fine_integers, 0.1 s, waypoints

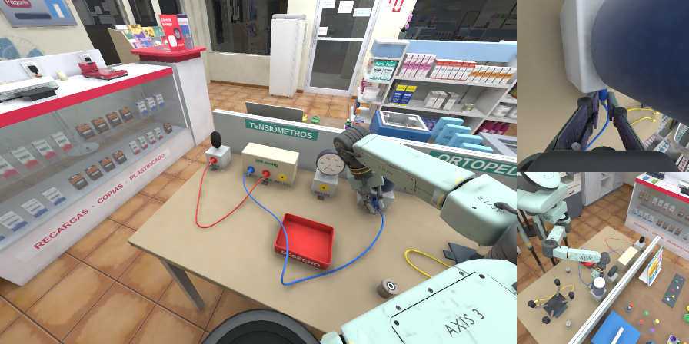R 640 -361 56, -18 -52 -83, -26 -79 55, 12. Base. Camera 239 4 517, 77 3 -64, 3 -100 0
63963,-36068,5609,25320,-4023,-1282,1237,0,0,0

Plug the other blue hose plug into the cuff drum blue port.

65382,-36621,5609,25322,-3864,-735,0,81,23,2
